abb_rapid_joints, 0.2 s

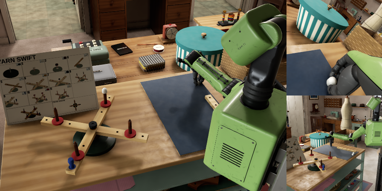R joints 30 41 62 -87 72, 498 -605 25, 0 0 -100, -4 -100 0, 16, tips 15 32 124, 23 64 125, 6 61 125, -10 40 60. Torso joints 729. Base. Camera -97 629 947, 49 -63 -60, -78 -62 1
MoveAbsJ [29.8,41.5,62.0,-86.5,72.5], vmax, fine, tool0;
g_MoveTo 15.6;
Set_thumb [15.5,31.8,123.6];
Set_index [23.5,63.7,125.0];
Set_middle [6.2,61.2,124.6];
Set_ring [-9.9,40.3,59.8];
Set_torso [728.6];
Set_base [0.0,0.0,0.0];

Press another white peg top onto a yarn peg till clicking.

MoveAbsJ [30.3,41.6,62.8,-87.8,72.4], vmax, fine, tool0;
g_MoveTo 1.0;
Set_thumb [15.6,42.5,120.6];
Set_index [22.5,58.2,123.2];
Set_middle [6.1,56.5,122.8];
Set_ring [-9.9,41.3,57.5];
